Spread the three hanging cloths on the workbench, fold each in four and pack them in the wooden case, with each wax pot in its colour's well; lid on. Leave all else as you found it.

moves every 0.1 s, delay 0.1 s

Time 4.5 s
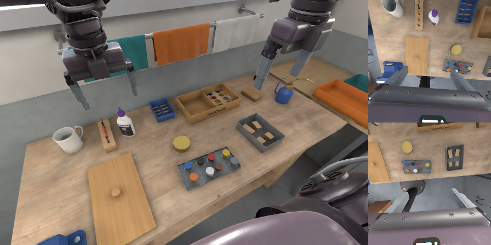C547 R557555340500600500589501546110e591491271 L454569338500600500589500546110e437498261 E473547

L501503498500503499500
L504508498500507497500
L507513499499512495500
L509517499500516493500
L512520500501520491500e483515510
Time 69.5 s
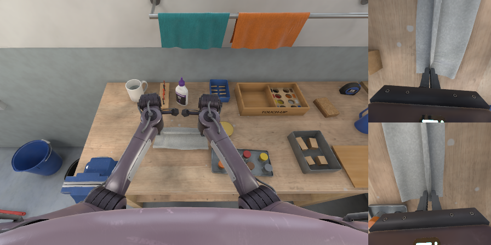C556 R524670351500600500500500600008e551620266 L471670351500600500500500400002e450620265 E500556

hold
R501500499500501500534 L498501499500500500540
hold
R501499500 L498501500
R501499501 L498501501
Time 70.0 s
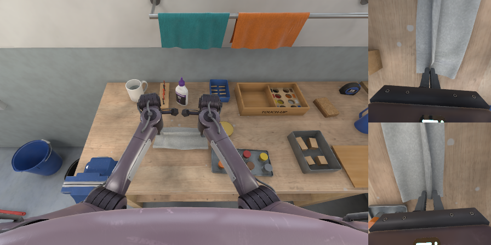C556 R524670351500600500500500600030e551620266 L470670352500600500500500400002e450620265 E500556

R501499504 L500500504
R500499506 L501499506
R500499508 L500498509
R500499509 L500498509
R500498506 L500499505
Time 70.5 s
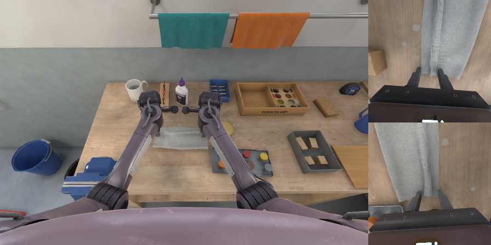C556 R524670355500600500500500600042e549618269 L470671356500600500500500400042e451619269 E500556

hold
R500499498500500500500
hold
hold
L500499499
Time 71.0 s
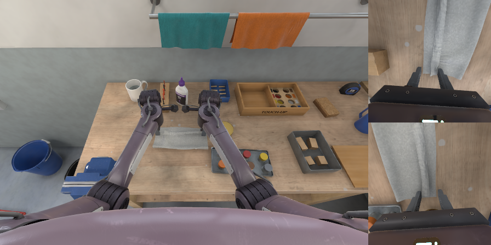C556 R524670355500600500500500600042e549618270 L470670356500600500500500400042e452619269 E500556

R500499501 L501498501
R500498504500499500500 L501497504
R500498506 L501497506500500501500
R500497507 L501497507
R500498507 L501497507
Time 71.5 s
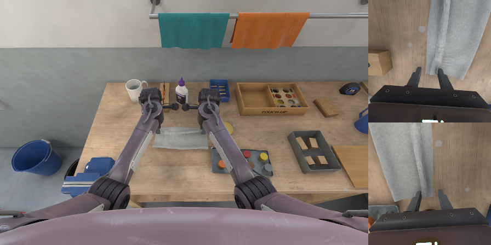C556 R524670358500600500499500600042e548617272 L471670359499600500500500400042e452617272 E500556

R500498507 L500498506
R500499506 L499499507
R500500506 L500501507
R501501507 L500501506
R501502507 L500501506
